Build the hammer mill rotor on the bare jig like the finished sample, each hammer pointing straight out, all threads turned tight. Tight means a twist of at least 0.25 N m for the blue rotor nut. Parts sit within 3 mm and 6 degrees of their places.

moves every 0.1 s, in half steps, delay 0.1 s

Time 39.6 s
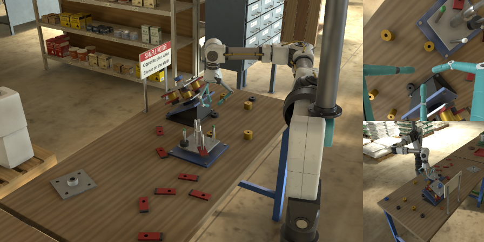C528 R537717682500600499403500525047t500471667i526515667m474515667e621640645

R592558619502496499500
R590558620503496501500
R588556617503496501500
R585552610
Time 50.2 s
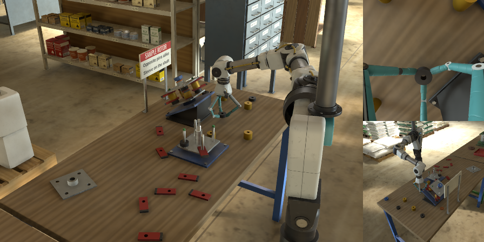C528 R550744704500600500407500537033t500477667i520512667m481512667e616642646

R464426354500424500500t500512493i486490492m513491492
R464428350500416500500t500512494
R464428350498410501500
R464430350498408501500
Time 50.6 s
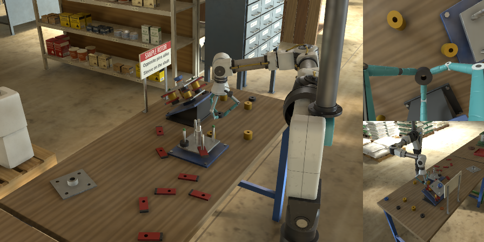C528 R544732681500600501400500497033t500478666i520512667m481512667e627642644

R464430350497412499500
R464432350499418498500
R465436356499432498500
R468446366500444500500
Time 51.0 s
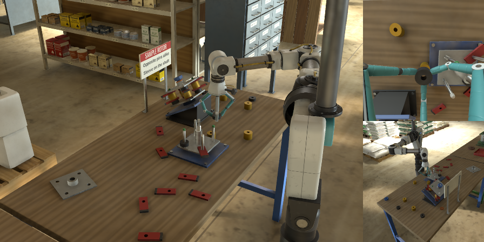C528 R539722658500600501413500451033t500478666i520512667m481512667e630642643

R476466395498462501500
R485488427498478501500
R493504459497490499500
R496512479
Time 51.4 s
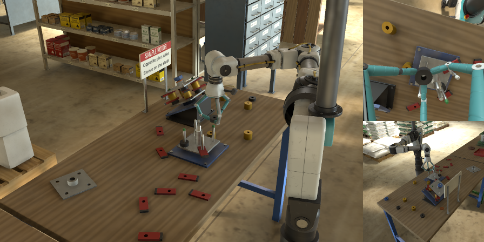C528 R535717642500600501425500434033t500478666i520512667m481512667e627641644

hold
hold
hold
R501498497
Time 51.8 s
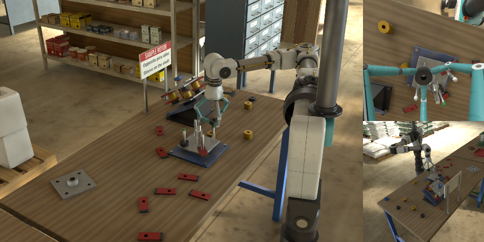C528 R535719641500600500425500433033t500478666i520512667m481512667e626641644

Rt500511495i486489492
hold
hold
hold
R502496499
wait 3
R501506497496500504500
R501516497493500508500
